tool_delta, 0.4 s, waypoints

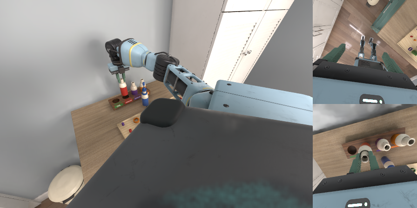R -229 363 638, -8 99 12, 81 -1 58, 23. L -319 148 -52, 0 100 0, 50 0 87, 110. Base. Head -60 42. Camera 1422, 0 67 74, 100 0 0

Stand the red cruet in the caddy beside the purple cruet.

R496500513500500500477 L500500500 B500500500
